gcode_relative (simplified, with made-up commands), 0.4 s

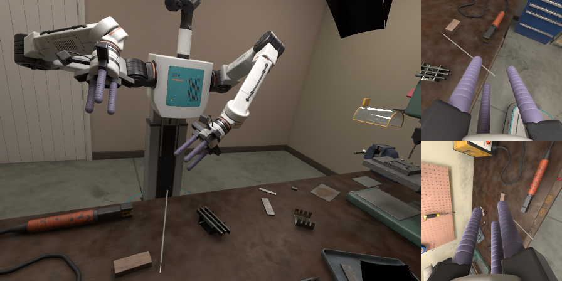R 636 -417 292, 76 -15 -63, -47 -80 -37, 36. L 613 -179 118, 19 -80 -57, -85 -42 31, 55. Camera 1195 -441 432, -81 48 -35, 46 88 14

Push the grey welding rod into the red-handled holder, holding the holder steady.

T1 G91 G1 X42.0 Y26.5 Z-51.9 A8.7 B10.4 C-6.8 S36.2
T2 G91 G1 X-1.0 Y-31.2 Z-47.4 A3.1 B6.3 C1.1 S55.1
